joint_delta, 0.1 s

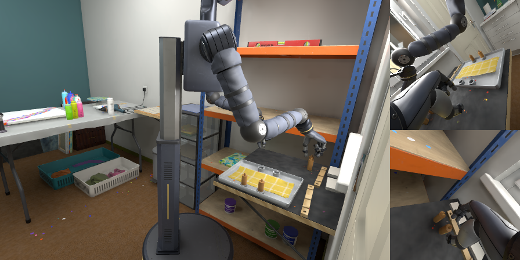R joints 23 9 -36 83 -3 -66 38, 584 -79 85, 3 0 -100, 100 0 3, 38, tips 15 20 125, 24 73 125, 7 74 126, -10 41 66, -21 39 59. L joints 13 34 -48 98 92 -46 -73, 367 14 90, 1 -44 -90, -4 90 -44, 21, tips 15 -22 124, 15 -72 125, 7 -43 74, -10 -40 66, -21 -39 60. Torso joints 831. Base. Camera -49 -1012 482, 6 95 -29, 100 -5 4

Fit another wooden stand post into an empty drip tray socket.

R511514470474509524529489t500506500i500495500m500494499r500500500l500500500 L500499500498501500498499t500500500i500500500m500500500r500500500l500500500 B500500500
